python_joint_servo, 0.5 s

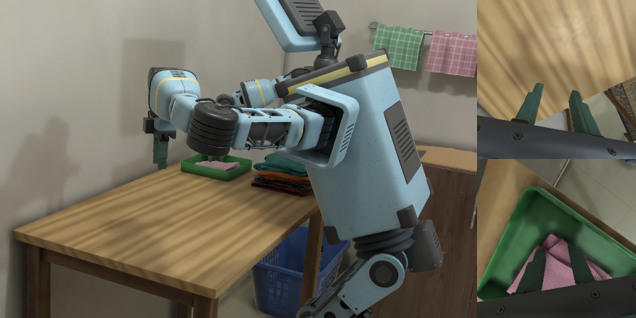R joints 119 47 -115 77 99 -64 73, 590 -354 833, 7 5 -100, -71 -70 -9, 33. L joints 126 73 -88 118 -82 99 -89, 417 367 1012, 0 0 -100, -71 71 0, 39. Torso joints 413. Base. Camera -375 1755 1461, 37 -89 -26, -91 -40 8
right.servo_j([2.083, 0.820, -2.003, 1.350, 1.721, -1.118, 1.280])
right.gripper.move(0.033)
left.servo_j([2.199, 1.280, -1.535, 2.065, -1.433, 1.726, -1.559])
left.gripper.move(0.039)
torso.move(0.413)
base.move(0.000, 0.000, 0.000)

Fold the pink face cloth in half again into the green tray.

right.servo_j([2.072, 0.817, -2.001, 1.343, 1.718, -1.110, 1.278])
